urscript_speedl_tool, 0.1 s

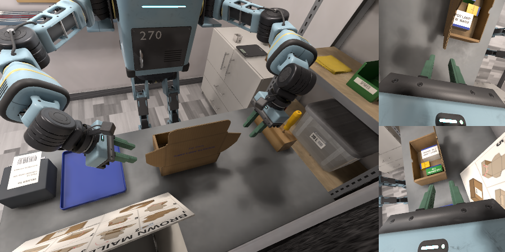R -114 489 291, 66 72 22, 28 3 -96, 34. L 266 472 404, -26 96 -7, -33 -2 95, 34. Base. Camera 673, 9 76 64, 99 -12 0

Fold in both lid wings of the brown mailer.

speedl(in_tool([0.001, 0.002, 0.006, 0.02, 0.03, -0.09]), a=5) # right
rq_move(177) # right
speedl(in_tool([0.000, 0.000, 0.000, 0.00, 0.00, 0.00]), a=5) # left
rq_move(177) # left
set_base([0.000, 0.000, 0.00])
